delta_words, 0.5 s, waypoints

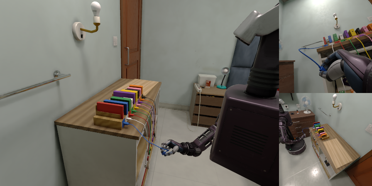R 143 543 602, -75 20 -63, -59 -62 51, 8, tips 13 28 104, 19 49 105, 5 48 105, -9 35 47, -18 35 43. Base. Camera 1214, 1 34 94, 100 -3 0

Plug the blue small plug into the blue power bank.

R up 100 near 17 tipaway 29 ccw 24 tipleft 8 close 8t501517494i499493497m499491496r500500500l501499501 B500500500
